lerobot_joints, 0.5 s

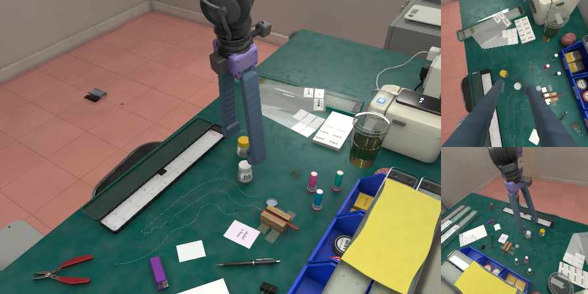R joints 61 69 55 16 55 130, 571 -786 131, 22 7 -97, -34 -93 -15, 80. Torso joints 305. Camera -65 -1194 767, 60 46 -65, 58 -81 -3
{"j1.pos": 61.2, "j2.pos": 68.8, "j3.pos": 54.8, "j4.pos": 16.5, "j5.pos": 54.9, "j6.pos": 130.4, "grip.pos": 42, "t1.pos": 304.7}

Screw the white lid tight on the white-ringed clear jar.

{"j1.pos": 67.1, "j2.pos": 58.4, "j3.pos": 81.1, "j4.pos": 47.8, "j5.pos": 37.6, "j6.pos": 97.5, "grip.pos": 42, "t1.pos": 304.7}
